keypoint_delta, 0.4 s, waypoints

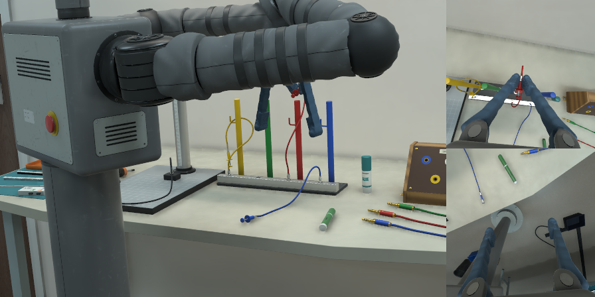R 113 302 1487, 0 100 0, 74 0 -67, 124. L 181 292 1970, 30 79 54, 88 0 -48, 6. Camera 559, -1 22 98, 100 6 0

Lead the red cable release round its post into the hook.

R499500500 L453538471492502501503501495
